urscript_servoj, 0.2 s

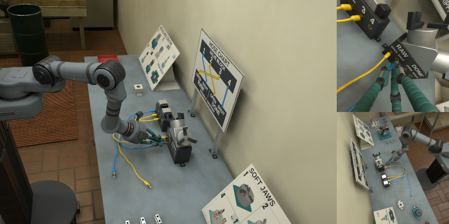R joints 14 25 67 122 -20 -70 102, 662 -195 59, 80 6 -60, 60 5 80, 15. Torso joints 876. Base. Camera 325 -1077 1025, 29 72 -63, 95 -29 11
servoj([0.2426, 0.4435, 1.1746, 2.1246, -0.3556, -1.2273, 1.7783])
rq_move(225)
set_torso([0.876])
set_base([0.000, 0.000, 0.0000])

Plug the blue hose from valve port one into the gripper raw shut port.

servoj([0.2348, 0.4333, 1.1717, 2.1051, -0.3473, -1.2043, 1.7919])
rq_move(255)
